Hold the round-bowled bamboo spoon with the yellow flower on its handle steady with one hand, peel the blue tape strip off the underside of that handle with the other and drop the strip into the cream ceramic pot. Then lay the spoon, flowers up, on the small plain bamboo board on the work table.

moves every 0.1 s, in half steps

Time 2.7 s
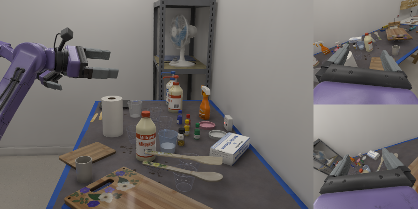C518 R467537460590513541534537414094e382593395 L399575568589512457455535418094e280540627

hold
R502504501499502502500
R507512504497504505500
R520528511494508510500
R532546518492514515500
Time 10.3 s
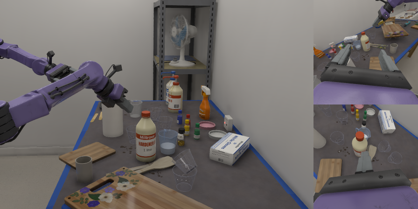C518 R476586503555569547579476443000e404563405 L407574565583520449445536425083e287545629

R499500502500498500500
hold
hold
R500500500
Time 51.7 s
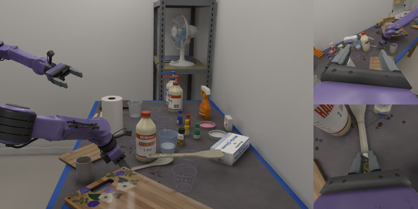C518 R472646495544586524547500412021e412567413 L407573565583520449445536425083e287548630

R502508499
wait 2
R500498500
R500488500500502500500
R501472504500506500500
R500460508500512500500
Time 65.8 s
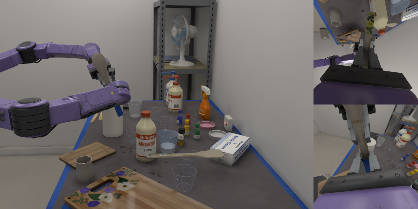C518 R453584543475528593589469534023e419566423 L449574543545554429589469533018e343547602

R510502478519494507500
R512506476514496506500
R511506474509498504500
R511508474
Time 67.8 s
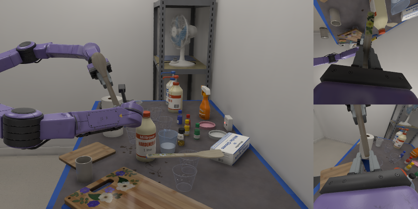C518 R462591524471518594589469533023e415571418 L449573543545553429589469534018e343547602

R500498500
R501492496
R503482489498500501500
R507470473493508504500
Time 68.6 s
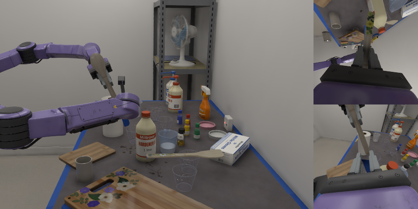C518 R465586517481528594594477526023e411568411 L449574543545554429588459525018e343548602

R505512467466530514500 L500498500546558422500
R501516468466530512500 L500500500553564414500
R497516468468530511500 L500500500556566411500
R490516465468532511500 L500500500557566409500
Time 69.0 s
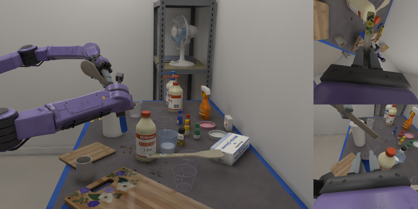C518 R465588511495546589599488512023e406568406 L449573543545554429557421477018e343551603

R482516466468532513500 L498500501555568409500
R474518466468530513500 L498500501555568409500
R465518466468530513500 L501500502555568409500
R459516466468530511500 L501500502555568409500
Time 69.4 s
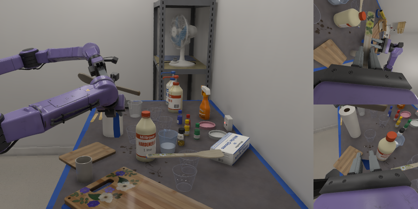C518 R462591505506560580600495496023e400569401 L449574543545554429501420440018e344555604

R452516464466530512500 L500498500555568409500
R444516464466530514500 L500498500555568409500
R438518464466530514500 L500498500557566409500
R433516463468530513500 L500500500557566409500
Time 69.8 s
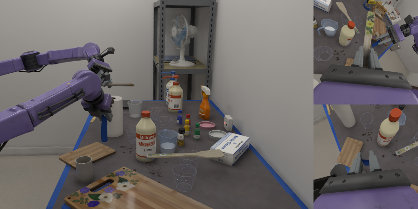C518 R452594498515577562597500476023e396570398 L449573543545554429432468433018e344558604

R433518461468530513500 L498500501554566412500
R435524462468528513500 L498500501545556425500
R443532468472524510500 L500500500535544442500e498504501
R459534480479516508500 L500498500521526465500
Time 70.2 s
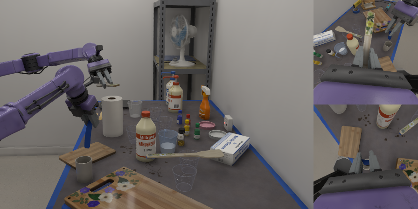C518 R441598491519588543591500459023e393571396 L449573543545553429411523461018e345560604

R476532490
R490520494
R498510499 L500500500
hold
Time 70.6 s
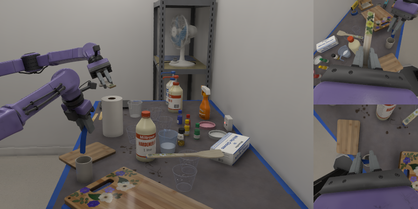C518 R438602490519590538590500456023e392571395 L449573543545554429411531467018e345560604

hold
hold
R502504506
R505510511
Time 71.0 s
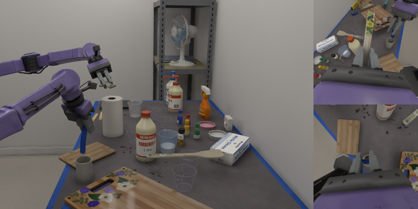C518 R438602490519590538590500456023e392571395 L449573543545553429411531467018e345560604

R505524509
R501540504500502500500
R496550495
R495554489
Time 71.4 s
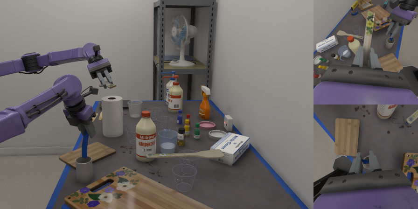C518 R439607491519590538590500456023e392571395 L449573543545553429411531467018e345560604

R494554487
R495552489e482502488
R495542491e485496490
R494530493
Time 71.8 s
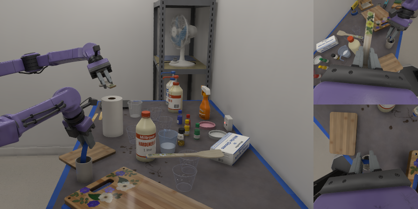C518 R438618489519590538589500455023e389572394 L449573543545554429411531467018e345560604

hold
R498506499
hold
hold
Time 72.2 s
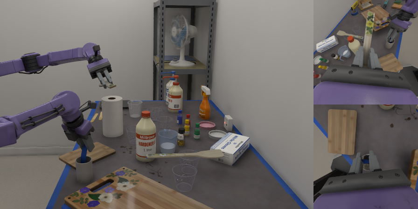C518 R437620489519590538589500455023e388572393 L449573543545553429411531467018e345560604

hold
R500498500500500500520
hold
hold
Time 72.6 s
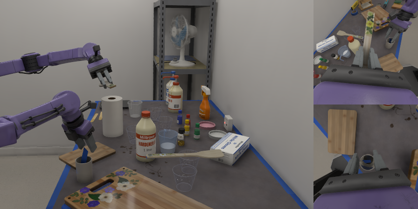C518 R437620489519590538589500455043e388572393 L449573543545553429411531467018e345560604

R500500500
R500498500
R500490500
R500478500
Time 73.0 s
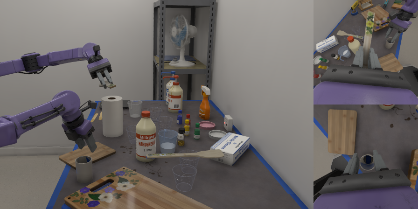C518 R437619489519590538589500455043e388572393 L449573543545554429411531467018e345560604

R500456500
R500432500
R501406502500498500500
R501388504498496499500
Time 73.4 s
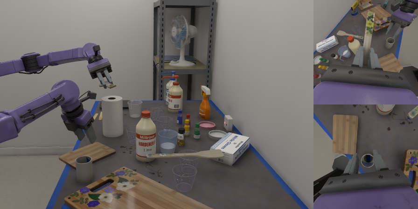C518 R438609489519590538589500455043e389571394 L449573543545553429411531467018e345560604

R507378509497492497500
R511376516495488495500
R519378524494480493500
R525382530491472490500
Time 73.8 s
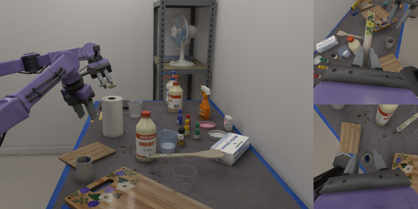C518 R439587491519591537592496462043e397568399 L449573543545554429411531466018e345560604

R531392537490466486500
R532404541487464485500
R533418543487462485500
R531428543487462485500
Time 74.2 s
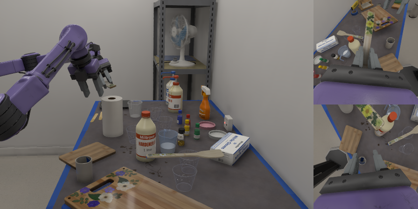C518 R445569497519592535598487483043e408559410 L449573543545554429411531466018e345560604

R529440542487462485500
R526450540487462483500
R524462541487462483500e527470552
R524472539487462483500
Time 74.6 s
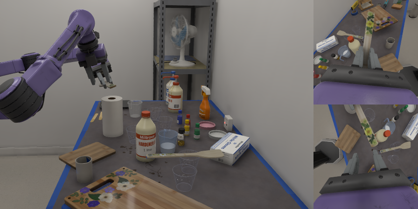C518 R449560504519593532597478505043e414552420 L449573543545554429411531466018e345560604

R524484541487462485500
R524496541488464487500
R521516538491472490500
R519532530495482491500
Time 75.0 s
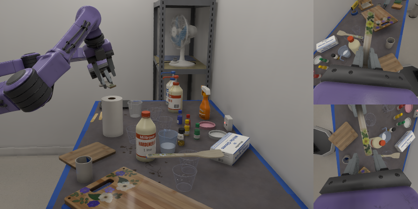C518 R454558512520593529591471531043e417549428 L449573543545554429411531466018e345560604

R515546523
R513550517499498498500
R510542514
R507530510
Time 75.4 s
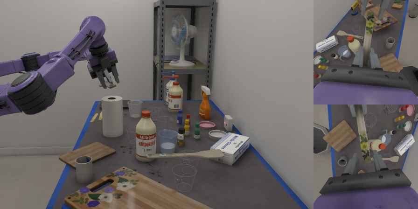C518 R456566516521593529589469534043e419551429 L449573543545554429411531467018e345560604

R504518507
R501510504
R500504500
hold
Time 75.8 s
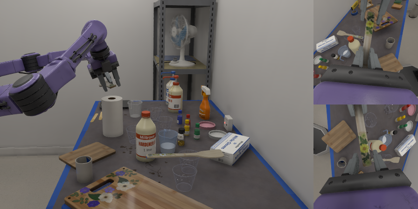C518 R457569517521593529589469534043e419552429 L449573543545553429411531467018e345560604

hold
R500500500500500500460
R500500500500500500460
R500500500500500500469
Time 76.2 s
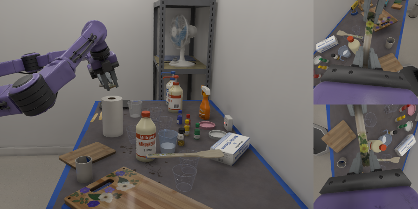C518 R457569517521593529589469534024e419552429 L449573543545554429411531467018e345560604

hold
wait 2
L500498500500500500524
hold
hold
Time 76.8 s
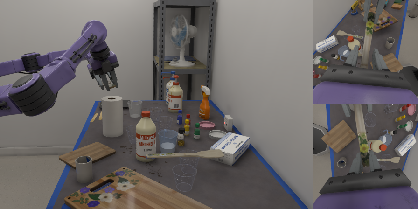C518 R457569517521593529589469534023e419552429 L449573543545554429411531467042e345560604

hold
L497498505
L493492510
L482480526
R498498501 L471466544
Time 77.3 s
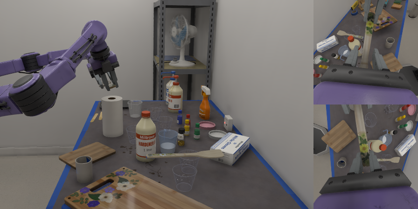C518 R457569517521593529589469534023e419552429 L448572544545554429411531467042e344559605

R496500501502502499500 L461450561
R490502501502510501500 L453434576
R484506502504520501500 L453426576
R475510501507532502500 L457426566
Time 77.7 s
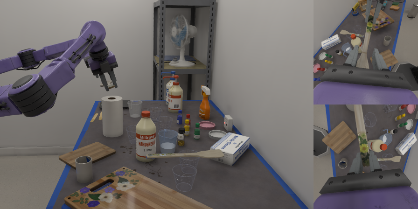C518 R456570517522593529591469529023e419553428 L440562557546553429411531466042e336555612

R470514502507538504500 L467438551
R467518501510542506500 L477456536
R466520504510542506500 L487474520
R464522504509544504500 L494490508500500500500
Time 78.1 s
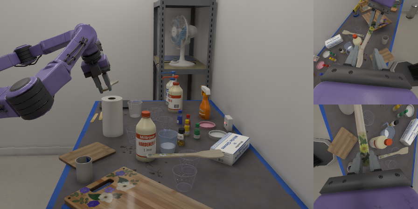C518 R450573517527592528596471504023e418554426 L436553564545554429411531467042e333552615

R462522507509544504500
R460526507510544506500e502510501
R460528507510542506500e505514505
R460530507508542506500 L500500500
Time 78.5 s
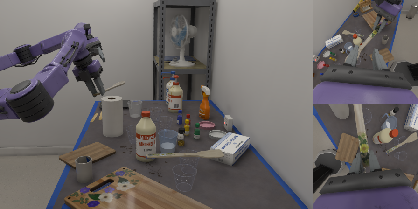C518 R443577518532591525594474476023e419556426 L435552564545553429411531466042e332552615

R459532510507542504500
R457536510509544504500
R456540513509544504500
R454544515509542504500
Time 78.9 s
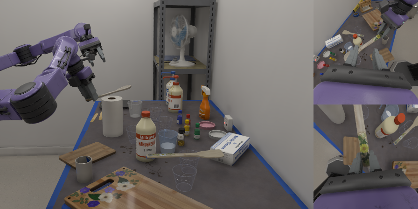C518 R436583520536591521584478451023e420557428 L435552564545553429411531466042e332552615

R452548516510542506500
R451550518510542506500
R450554521509544504500
R446560524507542504500
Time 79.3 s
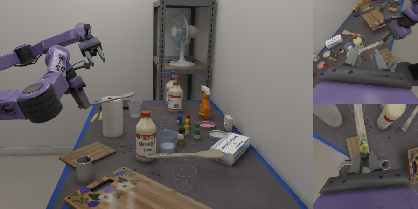C518 R429591522538591517571483432023e422559433 L435552564545554429411531466042e332552615

R443568527507542504500
R440572530509542504500
R438578530509544504500
R437580533510544506500e518544576
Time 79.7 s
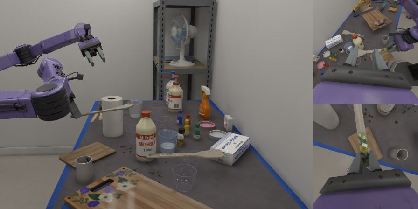C518 R417605528540591510548488413023e426562444 L435552564545554429411531466042e332551615

R437582533510544506500e513548582
R437582533510544506500
R439580528509540504500
R446574522509534502500
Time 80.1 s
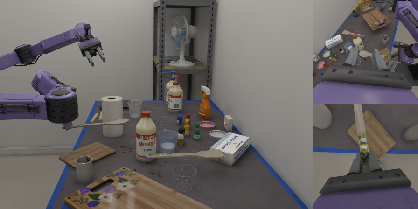C518 R406620533539592504523495403023e427570459 L435552564545554429411531467042e332551615

R455568509507530502500
R462566498507524502500
R465566487505520503500
R469564480504516501500
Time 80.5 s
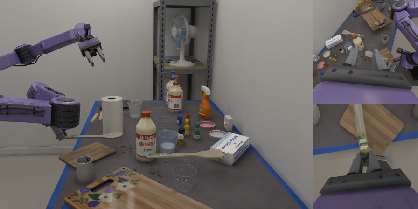C518 R399632534538593501507499400023e426578464 L435552564545554429411531467042e332551615

R476556476502512501500
R484542480502508499500
R490526486
R494512493500502500500
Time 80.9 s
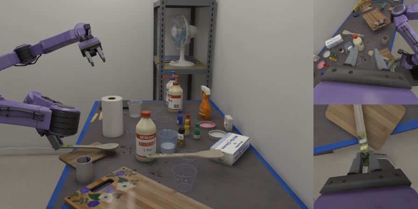C518 R395640530538593500501500400023e426583464 L435552564545553429411531467042e332551615

hold
hold
hold
R500504500
R500508500
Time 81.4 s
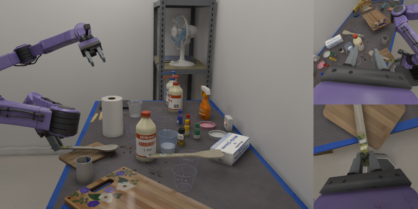C518 R395641530537593500501500400023e426584463 L435552564545553429411531466042e332551615

R500516500
R500520500
R500520500
R500514500
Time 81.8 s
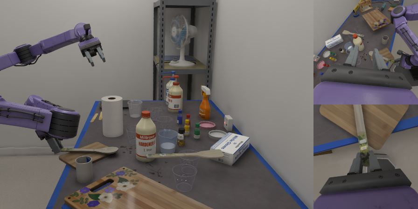C518 R395644530537593500500500400023e425585463 L435552564545553429411531466042e332551615

R499508498
hold
hold
hold
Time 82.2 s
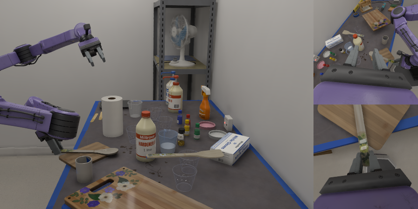C518 R395645530538593500501500400023e425586463 L435552564545553429411531466042e332551615

R500500500500500500520
hold
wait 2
R498498501
R499490502
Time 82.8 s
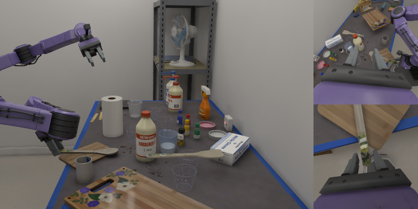C518 R395645530538593500501500400043e425586463 L435552564545553429411531466042e332551615

R495476504
R494458508
R491440513
R493426525
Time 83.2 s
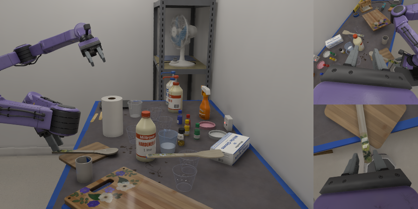C518 R394639531538593500501500400043e426583465 L435552564545553429411531466042e332551615

R495418533
R496416538
R498420538
R499436532
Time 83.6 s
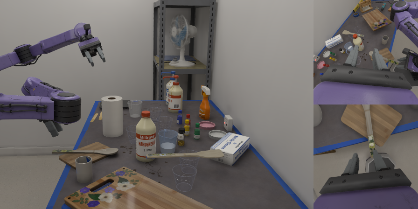C518 R393626536538593500501500400043e426574472 L435552564545553429411531466042e332551615

R500456521
R499478511
hold
R500498500
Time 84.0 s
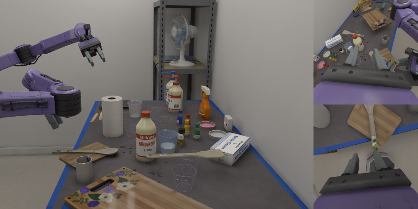C518 R393619540538593500501500400043e425570475 L435552564545553429411531466042e332551615

hold
hold
hold
hold
